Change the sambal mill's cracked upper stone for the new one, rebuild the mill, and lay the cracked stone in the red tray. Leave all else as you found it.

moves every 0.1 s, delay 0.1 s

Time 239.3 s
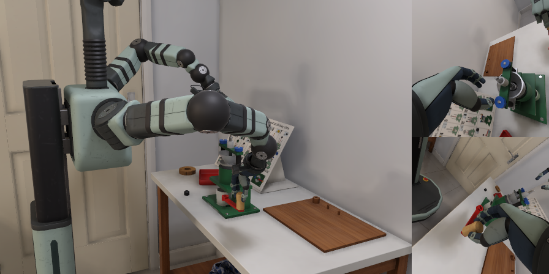C514 R525611526500600501460499592019t513522604i520554605m506554605r492534550e499538455 L515576608501600501404501527035t513485604i520437605m505437605r492466556e434512648

R514446507 L475510548
R515446508 L475509546
R515446509500499500500r500501499 L475509545
R514447513 L476509544
R510451522 L481507535
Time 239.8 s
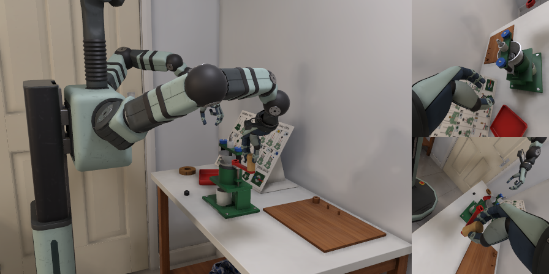C514 R533583531500600500459500591019t513522604i520554605m506554605r492535548e498525461 L502581633501600500404501527035t513485604i520437605m505437605r492466556e415520661

R507456531 L487505525
R503466541 L493502513
R499477548500499500500
R494487552
R491492553e512501537 L499500499
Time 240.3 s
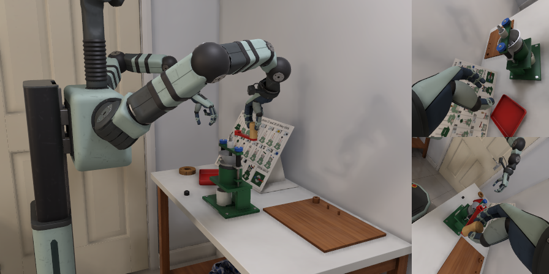C514 R535564551500600499458500591019t513522604i520554605m506554605r492536547e500514478 L498583642501600500404500527035t513485604i520437605m505437605r492466556e407524665

R490497553501500500500
R490501549
R493510533
R496516516
R498512503
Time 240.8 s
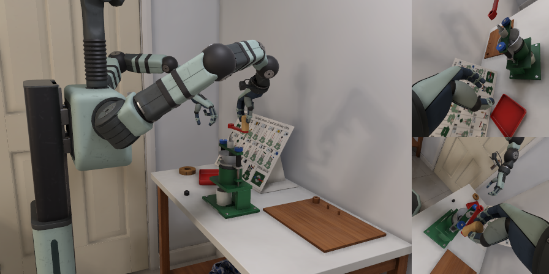C514 R532566575500600499458500591019t513522604i520554605m506554605r492536547e505515496 L498583643500600500404500527035t513485604i520437605m505437605r492466556e407524665

R499504498
hold
hold
L499499499499500500500
hold
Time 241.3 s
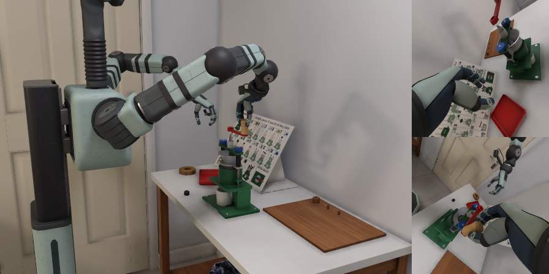C514 R531568575500600500458500591019t513522604i520554605m506554605r492536547e506516496 L498583642500600500404500527035t513485604i520437605m505437605r492466556e407524665

hold
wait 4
R499500498
L500499498
hold
hold
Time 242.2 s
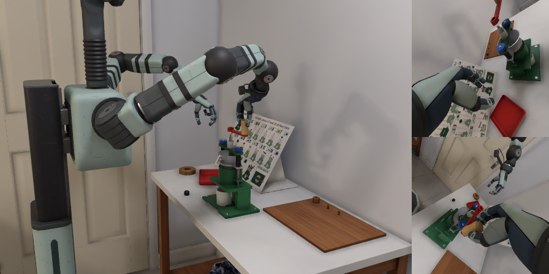C514 R531568575500600500458500591019t513522604i520554605m506554605r492536547e506516495 L498583642500600499404500527035t513485604i520437605m505437605r492466556e407524665

hold
R500500499501499500500 L495501488
R500502499 L490505476501499500500
R500502499501499500500 L486516468501498500500e502505502
R500502499502499500500 L483528468500498500500
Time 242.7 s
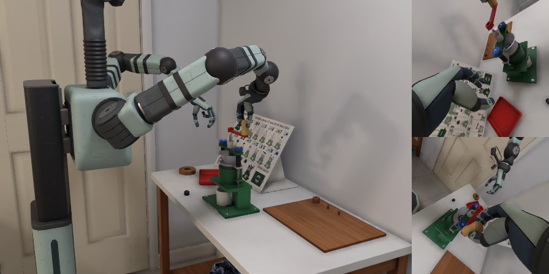C514 R532569575500600501457499590019t513522604i520554605m506554605r492536547e506517495 L495585636500600500403500526035t513485604i520437605m505437605r492466556e407524665

R501502500 L482541476499498500500
R500503500501499500500 L484549486500498500500
R500504500501499500500 L485553491500498500500
R500505499 L485553493500498500500
R499505499 L485552493500498500500
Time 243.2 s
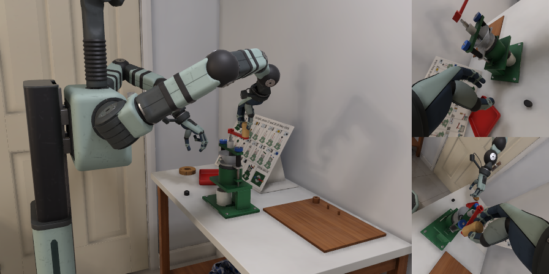C514 R532571575500600503456497590019t513522604i520554605m506554605r492536547e507518495 L487609627500600500402500522035t513485604i520437605m505437605r492466556e409532667

R498506498 L485552492500498500500e507529506
R499506499 L485552493
R499507499 L486549494500499500500
R499507499 L489538495500498499500
R499506498 L492527496
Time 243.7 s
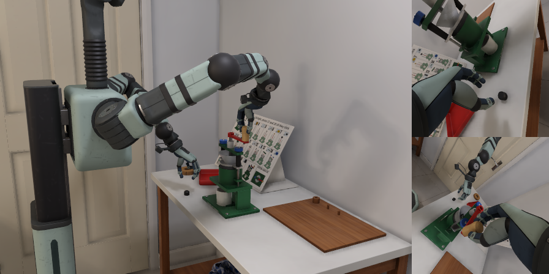C514 R532575575500600503456497590019t513522604i520554605m506554605r492536547e508520495 L480635623499600500402499519035t513485604i520437605m505437605r492466556e413546670

R499503499 L495514497
hold
hold
hold
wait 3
R499504498501500501500t502520494i499491498m499489496r499501499 L501508499
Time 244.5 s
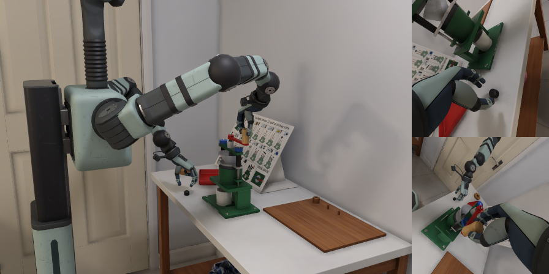C514 R532576575500600503456497590019t513522604i520554605m506554605r492536547e508521494 L478641623500600500402500518035t513485604i520437605m505437605r492466556e413551670

R499508497502500501500t502521493i499491497m499489495 L502517500501500501500t500499500i500501500m500502500
R500508497504500502500 L501521500t500495500i500504500m500505500
R501505497505500502500t501516496i499493498m500491497 L501518499
R500502497t500505499i499498500m500497499 L499511499500501500500t500496500i500504500m500505500
R499500498501501501500t500499500i500501500m500501500 Lt500496500i500504500m500505500
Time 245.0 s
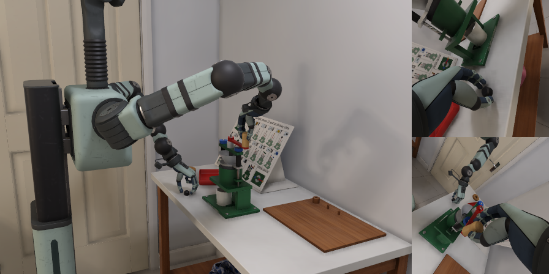C514 R533579575497600508456491589019t513522604i521554605m505554605r491537547e509524492 L479649623499600501402499518027t513481604i520441605m505442605r492466556e418555669

R498499499500500501500 Lt500496500i500504500m500505500
R499500499500499500500i500501500m500501500 L499499500500499499500t500496500i500504500m500505500
Rt500499500i500501500 Lt500496500i500504500m500505500
Rt500497500i500503500m500503500 L500499499500500500500t500501500i500504500m500501500
R499499499t500493500i500507500m500509500r501499503 Li500504501
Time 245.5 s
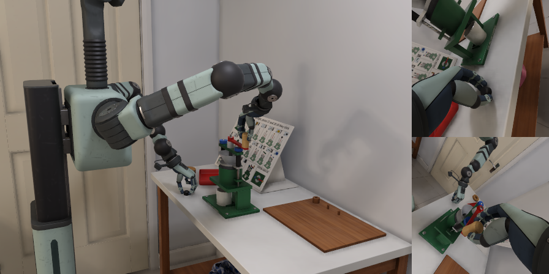C514 R533580574496600508456491589024t513520604i521556605m505556606r491537547e510525491 L479649623500600500402500518017t513477605i520447605m505447606r492466556e418556669

Rt500491500i499510500m500511499r501498505 Li500504501
Rt500494500m500508499r500498505 Li499505500
Rt500498500m500503500r500499505 Li499506500
R499497500r500499504 L499498499t500491498i499504498m500504498r500500499
R499488499 L499489499t501486497i499505498m500506498r500500497
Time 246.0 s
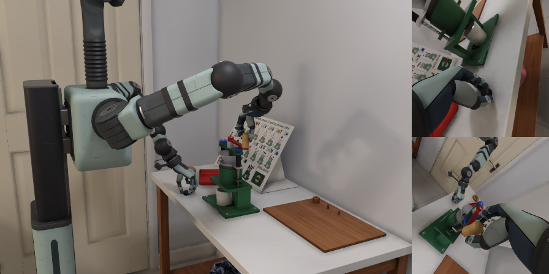C514 R533580574496600508456491589042t513512604i520566605m505567605r492534553e510525491 L479649623500600500402500518017t513480605i520451606m505448605r492466556e418555669

R499479498 L499477500e491490502
R500475494500504500500r500500501 L500462500t502486496i499506497m500505498
R501477490499508500500 L501452500t502485496i498508497m500507497r500500498
R503488486499513500500 L505447501t502483495i498509497r500500498
R504500484499516500500 L509446503500501500500t502481494i498510496m499509496r500500498
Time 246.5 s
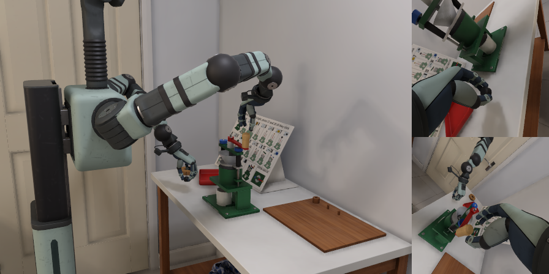C514 R533570572497600508463492592042t513512604i520566605m505567605r492534555e507521489 L480632623500600500402500518014t513477604i520451606m506449605r492466552e413548670

R505508482498518500500e500509478 L513445504t502479493i498511496m499510496r500500498
R505510482498518500500 L514446505500501501500t502478492i498512495m499510495r500500498
R504511482498518500500 L514446506500502501500r500500498
R504510482498518500500 L514446506t501485495i498508497m500506497r500500498e497477493
R504510482498517500500 L514446503500501500500r500499498e500478492
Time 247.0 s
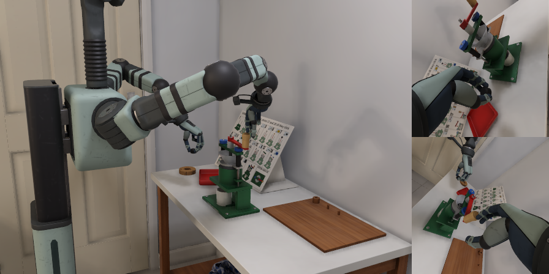C514 R536574563499600505495495600042t513512604i520566605m505567605r492534555e506524477 L487604626500600500402500521013t513476604i521451605m505449605r492466549e409532667

R504510482498517500500 L516447501500501500500e505476489
R504510482498518500500 L522451493500502500500e515473485
R505510482498518500500 L527457484500502500500e525473481
R505510483498517500500 L532467473501502500500r499499499e534475477
R504510484498516500500 L534477465
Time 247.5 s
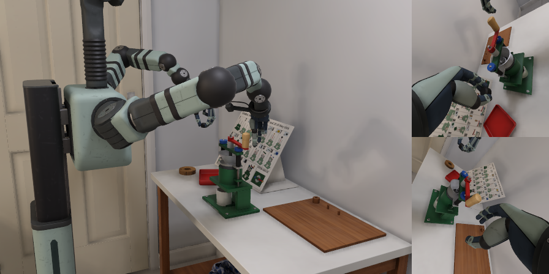C514 R539580554500600502527498596042t513512604i520566605m505567605r492534555e503527468 L499579622499600500403499523014t512477604i520451605m505449605r492465547e413519661

R503507487499513500500 L535487460500501500500
R502504490499509500500 L534493458500502500500
R500502495 L533497458
L529501462500501499500
L519510475
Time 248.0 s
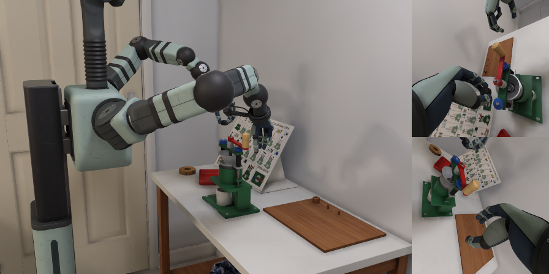C514 R541583548500600500543500590042t513512604i520566605m505567605r492534555e502528465 L517574601499600501403498526014t512477604i520451605m505449605r491464547e434510645

L509516488
L502513497
hold
hold
hold
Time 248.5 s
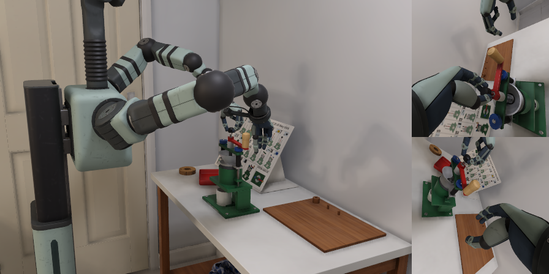C514 R541583549500600500542500591042t513512604i520566605m505567605r492534555e502528465 L521579596499600501404499526014t512477604i520451605m505449605r491464547e442511640

R499499500
hold
hold
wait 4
R498499501 L498499501
R498499502
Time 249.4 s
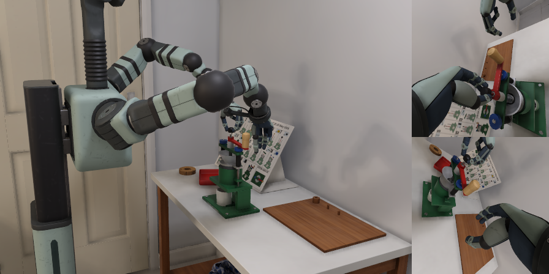C514 R541583549500600500542500591042t513512604i520566605m505567605r492534555e502528465 L521579596499600501404499526014t512477604i520451605m505449605r491464547e442511640

hold
hold
hold
L498501501498500499500
L498502501497500498500
L498504501e501509508
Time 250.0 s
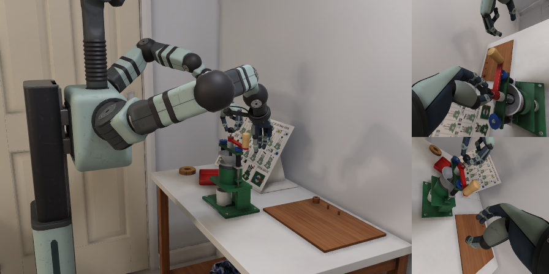C514 R541583549500600500542500591042t513512604i520566605m505567605r492534555e502528465 L521579596500600499404500526014t512477604i520451605m505449605r491464547e441512641

L498505501e503508505
R499500500 L498506500e503505503
L499505500e502503501
L499504500e502503501
Le502502500
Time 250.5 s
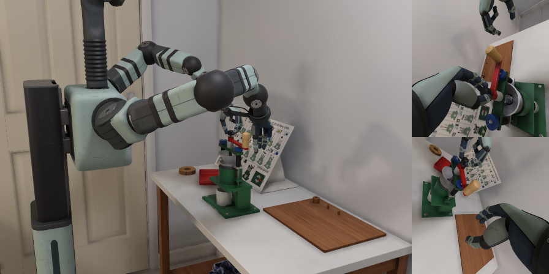C514 R541583549500600500542500591042t513512604i520566605m505567605r492534555e502528465 L521582596501600498404502526014t512477604i520451605m505449605r491464547e442514643

hold
hold
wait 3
L498501500
L498503500
L498505501
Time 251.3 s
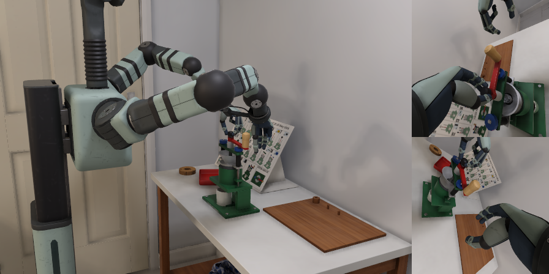C514 R541583549500600500542500591042t513512604i520566605m505567605r492534555e502528465 L521583596501600498404501526014t512477604i520451605m505449605r491464547e442515643

L499505501
L499507501t502482495i498509497m500508497
L499508501t503480493i498510496m500509496
L498508501t503478493i498511496m500510496
L498507501
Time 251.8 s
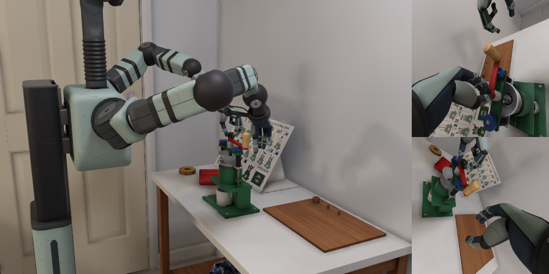C514 R540583549500600500542500591042t513512604i520566605m505567605r492534555e502528465 L521584596502600498404502526013t513477604i520451605m505449604r491464547e443515643

L498503501
L498500501
L498497500
L498495500
Lt502482494i498509496m499509496
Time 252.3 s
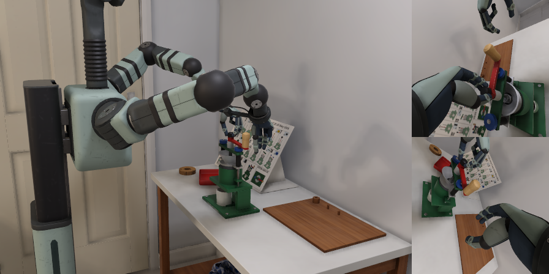C514 R541583549500600500542500591042t513512604i520566605m505567605r492534555e502528465 L521583596501600498404501526013t513476604i521451606m506449605r491464547e442515643

Lt502484495i498509497m499508496
Lt502482494m499509496
Lt502480493i497511496m499510495
Lt502479492
R498498499 Lt501484495i498509497m500508497
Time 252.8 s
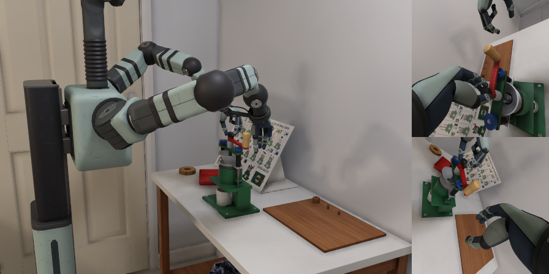C514 R541583549500600500542500591042t513512604i520566605m505567605r492534555e502528465 L521583596501600498404501526013t513476604i521451606m505449605r491464547e442514643

R493490495 L499499500t500494499i500503499m500503499
R488479489 L498500500t500501500i501500500m501500500
R483469483 L498500500499501500500i500499500m500499500
R480464480 Lt500500499i500499500
R482469483 L498500501500500500500t500500499i500499500m500499500
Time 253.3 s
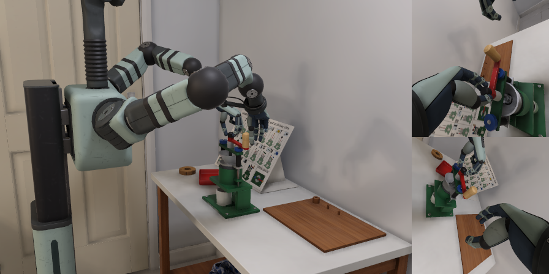C514 R536573543500600501542500591042t513512604i520566605m505567605r492534555e498526461 L521583596501600497404502527017t513478604i521449606m505447605r491464547e442515643

R487477488 L498500501500499500500t500502500i500497500m500497500
R493487494 Lt500506500i499492499m500493499r500501502
L499498500500500500500t500508500i499488499m500490499r501502505
L499488500t500506500m500493500r501502506
L498477502t500499500i499498500m500499500r500501505
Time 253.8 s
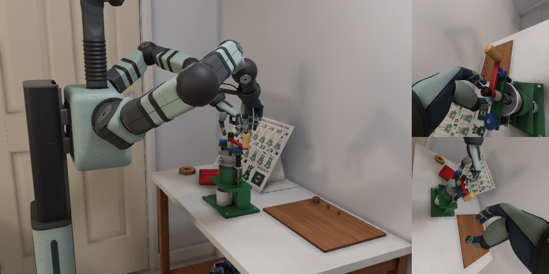C514 R531565539500600500542500591042t513512604i520566605m505567605r492534555e494524456 L521583596501600497404502526032t513484604i521439605m505439605r491466550e442515643

L493469511500499500500t500501500i500498500m500498500r500500504
L488468522500498500500t500504500i500496500m500495500
L482480535500496500500t499509500i500491500m500491500r500500502
L477495545500495500500t500511500i500490500m500490500
L476503549500494500500t500511500i500489500m500489500e470511526
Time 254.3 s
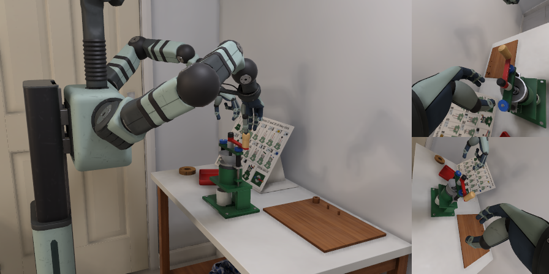C514 R531565539500600500542500591042t513512604i520566605m505567605r492534555e494524456 L516570607501600498403502522046t513490604i520431605m505431605r492466555e433510646

L476504549500494501500t500511500i500489500m500489500e470513524
L476504548501494501500t500511500i500489500m500489500e470513521
L476503547501495500500t500511499i499492500m500489500
R498499499 L476503548500495500500t500508499i500492499m500491500
L476504548500494501500
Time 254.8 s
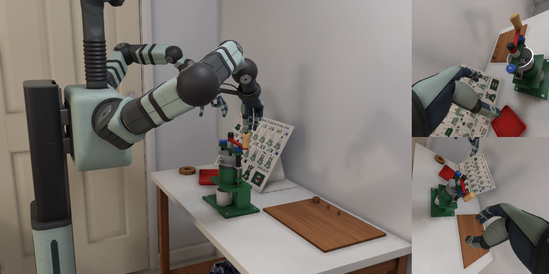C514 R531565539500600500542500591042t513512604i520566605m505567605r492534555e494524456 L504572633501600498401502513080t513507604i520415605m505414605r492466555e416516659

L476504548501494501500
L477504548501494500500
L477503547500495500500
L476503547500495500500
L477504547501494500500
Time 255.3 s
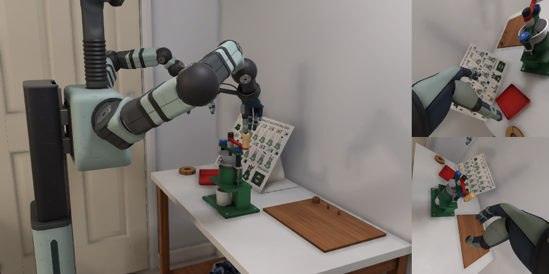C514 R531565539500600500542500591042t513512604i520566605m505567605r492534555e494524456 L492575658501600498400501502080t512510603i520411604m505411605r492466555e400524665

L477507547501494501500
L478513545500494501500e487518506
L479521543500493500500
L482531537501492500500
L485538529501492501500
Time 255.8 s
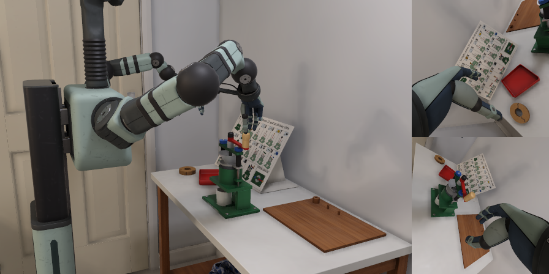C514 R531565539500600500542500591042t513512604i520566605m505567605r492534555e494524456 L481582683501600498400501491080t512510603i520411604m505411605r492466555e391533668

L489544520501493500500
L493549512501493500500
L496552505500494500500
L498552501500494500500
L499552500501494500500
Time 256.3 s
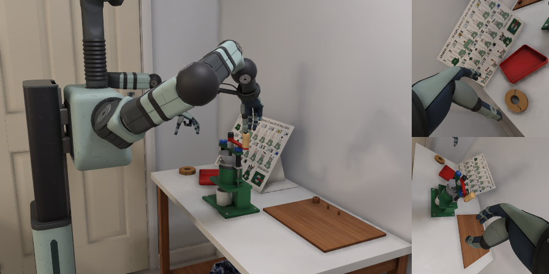C514 R531565539500600500542500591042t513512604i520566605m505567605r492534555e494524456 L477607691500600499402500478080t512510603i520411604m505410605r492466555e388543670

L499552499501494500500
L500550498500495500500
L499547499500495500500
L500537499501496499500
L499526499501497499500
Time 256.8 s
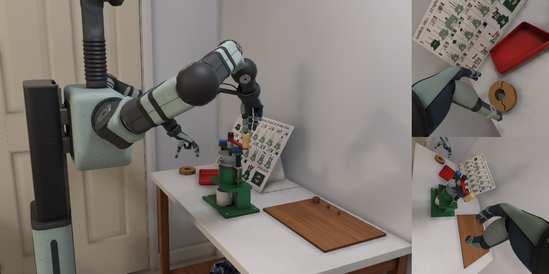C514 R531565539500600500542500591042t513512604i520566605m505567605r492534555e494524456 L477634691499600499405499469080t512510603i520411604m505410605r492466555e394548671

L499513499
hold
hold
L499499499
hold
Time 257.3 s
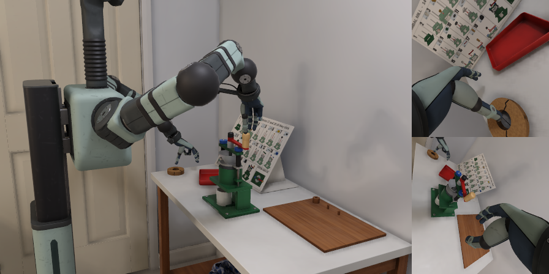C514 R531565539500600500542500591042t513512604i520566605m505567605r492534555e494524456 L477639691500600500406500467080t512510603i520411604m505410605r492466555e397549671

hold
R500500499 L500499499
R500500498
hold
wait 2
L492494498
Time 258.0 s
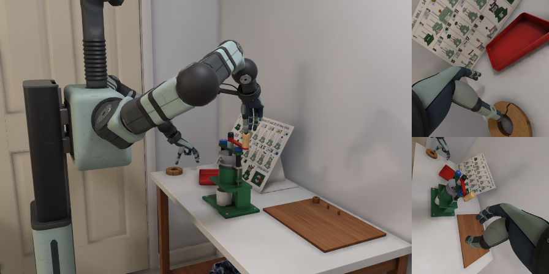C514 R531565539500600500542500591042t513512604i520566605m505567605r492534555e494524456 L477639691500600500406500467080t512510603i520411604m505410605r492466555e397549671

L482490497e475504498
L472493496e466512497
L468499495
L472505496
L481508496
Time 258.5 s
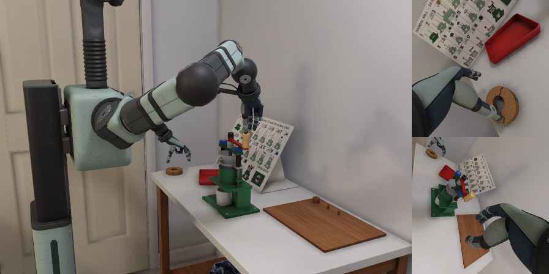C514 R531565539500600500542500591042t513512604i520566605m505567605r492534555e494524456 L466637689500600500406500467080t512510603i520411604m505410605r492466555e383554670

L490506498
hold
hold
hold
hold
hold
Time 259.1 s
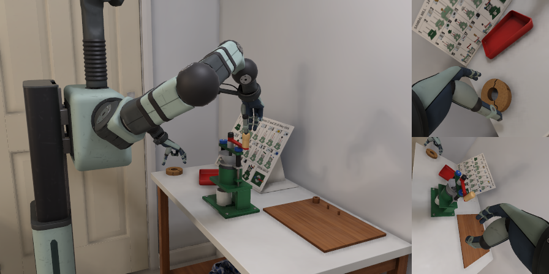C514 R531565539500600500542500591042t513512604i520566605m505567605r492534555e494524456 L462640689500600500406500467080t512510603i520411604m505410605r492466555e378557669

hold
L499508500500499500500
L499517500t500494501i500501500m500502500
L499521500t500491501i500505501m500506500
L499518500i500506501
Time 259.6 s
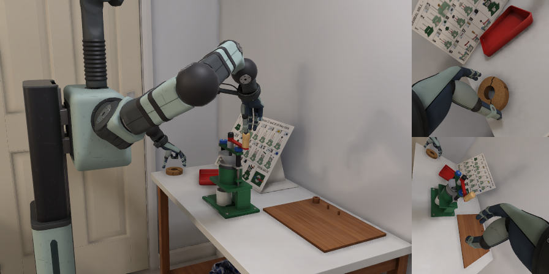C514 R531565539500600500542500591042t513512604i520566605m505567605r492534555e494524456 L462644689500600500406500466080t513507604i520412605m505412605r492466555e381556669

L499511499t500494500i500507500m500506500
Lt500500501i500505500m500506500
Lt500495501i500501501m500502501
L499499499500499500500t501486501i499504501m500505500r500500498
Lt501478500i499508501m500507500
